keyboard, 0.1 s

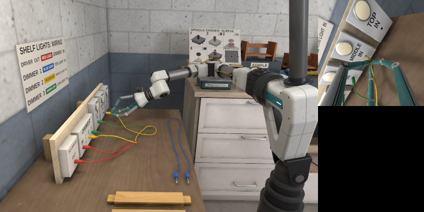R -234 476 1167, -88 47 -2, 47 88 1, 6, tips 0 -8 200, 8 5 201, -10 6 200. Base. Camera 529, 1 35 94, 100 -3 0

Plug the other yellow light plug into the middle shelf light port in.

> a1 x6 middle 2 -1 0
